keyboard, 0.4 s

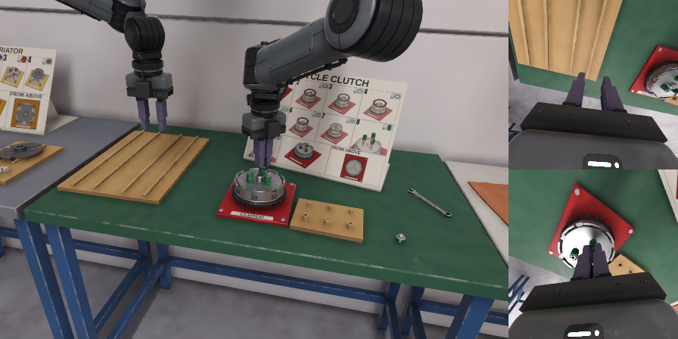R 33 386 791, 0 100 0, 85 0 52, 9. L -236 311 825, 0 100 0, 99 0 -12, 32. Base. Camera 488, 1 46 89, 100 -3 0

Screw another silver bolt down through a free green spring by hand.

R> s1 e38 z12
